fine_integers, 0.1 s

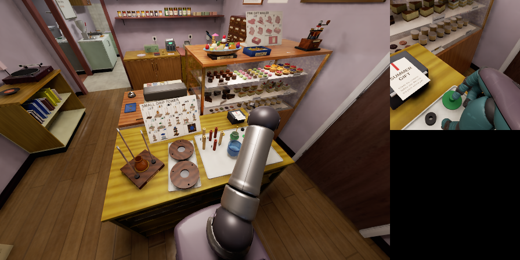R 608 -507 128, 42 16 -89, 36 -93 0, 22, tips 15 21 125, 15 72 126, 7 44 74, -10 40 66, -22 39 59. Base. Camera 20 127 774, 68 -22 -70, -30 -95 0
60806,-50709,12811,-29259,-5464,-6973,2173,1492,2139,12454,1471,7228,12585,657,4396,7381,-1010,4000,6613,-2177,3929,5924,0,0,0

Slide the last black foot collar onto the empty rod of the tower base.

62367,-50541,8570,-29427,-5232,-6809,2129,1481,2170,12449,1455,7190,12583,654,4398,7393,-1019,4003,6624,-2141,3914,5945,2,-7,-1
